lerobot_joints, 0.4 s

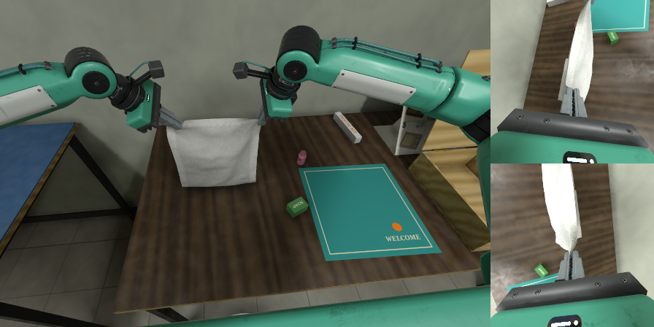R joints 89 39 -80 111 77 -81 -20, 597 -97 325, 34 21 -92, 94 1 35, 4. L joints 93 50 -88 111 92 -57 -35, 605 125 322, 29 -50 -81, -94 1 -34, 3. Torso joints 697. Base. Head -6 49. Camera 134 -7 685, 66 -7 -75, -10 -100 0
{"right_j1.pos": 89.2, "right_j2.pos": 38.6, "right_j3.pos": -79.7, "right_j4.pos": 111.4, "right_j5.pos": 77.4, "right_j6.pos": -81.5, "right_j7.pos": -19.9, "right_grip.pos": 3, "left_j1.pos": 93.2, "left_j2.pos": 49.9, "left_j3.pos": -88.4, "left_j4.pos": 110.8, "left_j5.pos": 92.3, "left_j6.pos": -57.5, "left_j7.pos": -34.6, "left_grip.pos": 2, "t1.pos": 697.2, "forward.pos": 0.0, "left.pos": 0.0, "turn_left.pos": 0.0, "pan.pos": -5.7, "tilt.pos": 48.6}

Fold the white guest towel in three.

{"right_j1.pos": 84.6, "right_j2.pos": 40.9, "right_j3.pos": -82.4, "right_j4.pos": 118.9, "right_j5.pos": 78.7, "right_j6.pos": -80.8, "right_j7.pos": -13.7, "right_grip.pos": 2, "left_j1.pos": 88.8, "left_j2.pos": 53.2, "left_j3.pos": -91.3, "left_j4.pos": 118.8, "left_j5.pos": 90.9, "left_j6.pos": -56.3, "left_j7.pos": -29.0, "left_grip.pos": 0, "t1.pos": 698.6, "forward.pos": 0.0, "left.pos": 0.2, "turn_left.pos": 0.0, "pan.pos": -5.7, "tilt.pos": 48.6}
